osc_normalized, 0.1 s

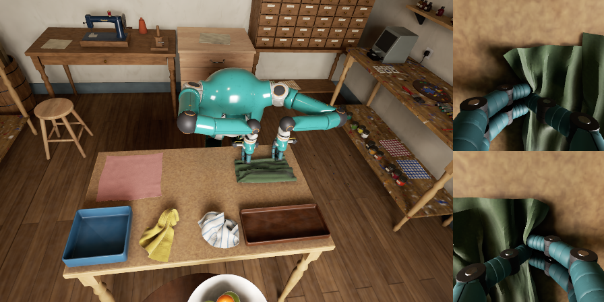R 355 29 19, -6 -1 -100, -100 1 6, 0, tips 0 -5 142, 12 6 144, -12 7 144. L 349 193 22, -4 -1 -100, 100 0 -4, 0, tips 0 5 142, 12 -6 145, -12 -7 145. Base. Camera 1289 -266 1000, -71 14 -69, 13 99 7

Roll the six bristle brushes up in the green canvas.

[0.009, 0.001, 0.024, 0.000, 0.000, 0.000, 1.00, 0.000, 0.008, -0.001, 0.000, 0.000, 0.000, 0.000, 0.000, 0.000, 0.009, 0.000, 0.022, 0.000, 0.000, 0.000, 1.00, 0.000, 0.000, 0.000, 0.000, 0.000, 0.000, 0.000, 0.000, 0.000, 0.000, 0.000, 0.000]
